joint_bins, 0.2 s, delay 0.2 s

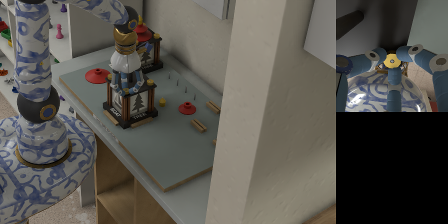R joints -2 -3 3 133 3 48 115, 359 35 158, 4 4 -100, -38 -92 -5, 16, tips 0 -16 147, 15 6 146, -11 11 146. Torso joints 549. Base. Camera -398 -1144 1173, 49 62 -62, 81 -58 5

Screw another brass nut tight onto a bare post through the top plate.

128 127 130 129 126 127 151 0 128 128 128 128 130 128 128 128 128 128 128 128 128
